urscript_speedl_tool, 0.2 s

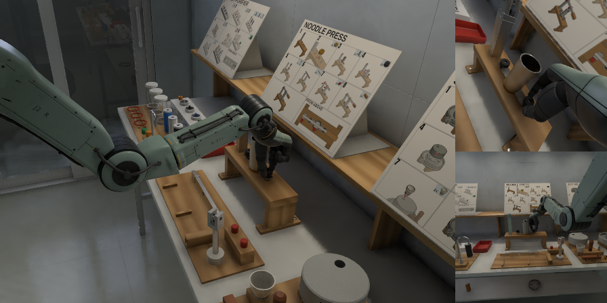R 134 602 979, 0 100 0, 61 -1 79, 14, tips 19 33 149, 21 79 150, 8 53 84, -14 50 75. Camera 746, 1 49 87, 100 -2 0

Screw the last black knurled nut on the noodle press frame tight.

speedl(in_tool([0.000, 0.000, 0.000, 0.00, 0.00, 0.00]), a=5)
rq_move(222)
set_thumb([-0.052, 0.011, 0.004])
set_index([0.049, -0.016, 0.004])
set_middle([0.000, 0.000, 0.000])
set_ring([0.000, 0.000, 0.000])
